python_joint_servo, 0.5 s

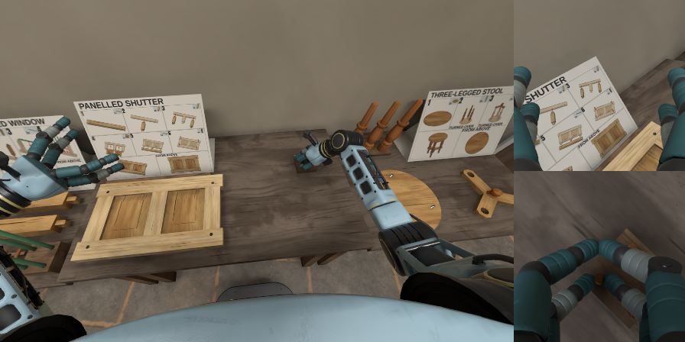R joints 21 22 -13 78 46 -69 49, 577 -225 60, 38 38 -84, 70 -71 0, 0, tips 19 -7 130, 19 6 130, -19 11 131, -19 -11 131. L joints -11 12 44 129 -87 74 -154, 436 316 361, 80 -60 -7, -60 -76 -25, 112, tips 19 66 131, 19 -66 131, -19 -66 131, -19 66 131. Torso joints 789. Base. Camera 124 -7 677, 56 -6 -83, -10 -100 0
right.servo_j([0.366, 0.387, -0.224, 1.356, 0.797, -1.209, 0.858])
right.gripper.move(0.000)
right.move_thumb(0.019, -0.007, 0.130)
right.move_index(0.019, 0.006, 0.130)
right.move_middle(-0.019, 0.011, 0.131)
right.move_ring(-0.019, -0.011, 0.131)
left.servo_j([-0.198, 0.215, 0.761, 2.252, -1.518, 1.290, -2.691])
left.gripper.move(0.112)
left.move_thumb(0.019, 0.066, 0.131)
left.move_index(0.019, -0.066, 0.131)
left.move_middle(-0.019, -0.066, 0.131)
left.move_ring(-0.019, 0.066, 0.131)
torso.move(0.789)
base.move(0.000, 0.000, 0.000)

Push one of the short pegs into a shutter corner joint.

right.servo_j([0.387, 0.407, -0.222, 1.553, 0.788, -1.370, 0.989])
right.move_thumb(0.019, -0.006, 0.130)
right.move_index(0.019, 0.004, 0.129)
right.move_middle(-0.019, 0.005, 0.129)
right.move_ring(-0.019, -0.005, 0.129)
